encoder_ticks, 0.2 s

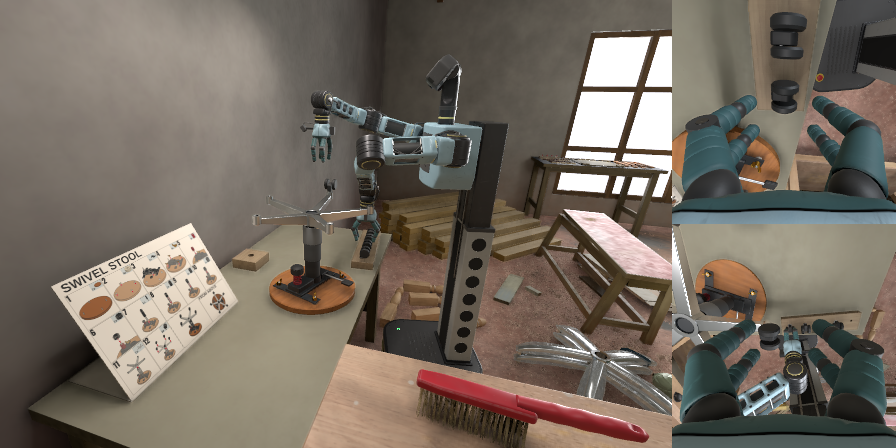R joints 104 2 -81 54 -84 105 -24, 535 1 471, 0 0 -100, -22 -98 0, 58, tips 19 -37 131, 19 37 131, -19 37 131, -19 -36 131. L joints 92 11 -125 106 -99 56 -88, 341 14 134, -1 0 -100, -99 10 1, 57, tips 19 37 131, 19 -36 131, -19 -37 131, -19 36 131. Torso joints 731. Base. Camera 384 1359 670, 6 -94 -34, -100 -7 2
3227,2072,1128,2664,1088,3247,1779,58,19,-37,131,19,37,131,-19,37,131,-19,-36,131,3090,2169,621,3254,920,2686,1044,57,19,37,131,19,-36,131,-19,-37,131,-19,36,131,731,0,0,2048

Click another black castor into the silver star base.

3225,2074,1125,2668,1089,3243,1781,57,19,-37,131,19,37,131,-19,38,131,-19,-37,131,3069,2163,610,3238,899,2672,1028,58,19,37,131,19,-37,131,-19,-37,131,-19,37,131,733,0,0,2048
